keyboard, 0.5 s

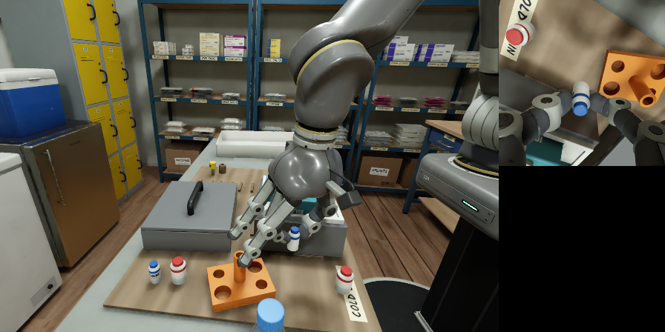R 88 286 371, -4 99 11, -94 0 -35, 15, tips 0 -22 175, 30 105 172, 0 17 177, -30 103 173. Base. Camera 418, 1 39 92, 100 -2 0

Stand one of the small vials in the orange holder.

> a50 f49 s20 q4 x14 index 0 -5 3
